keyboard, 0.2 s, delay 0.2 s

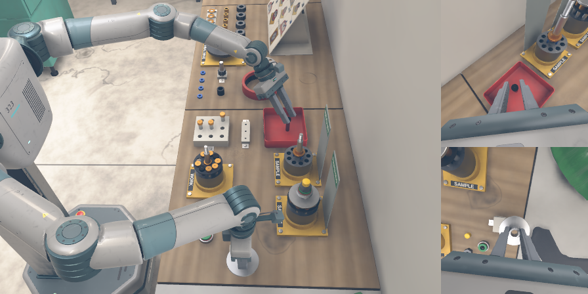R -5 994 466, 0 100 0, -5 0 -100, 29. L 178 1018 1009, 44 82 -37, -64 0 -77, 30. Base. Camera 1094, -5 76 65, 100 6 0

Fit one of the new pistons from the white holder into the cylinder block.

R> x29 L> r9
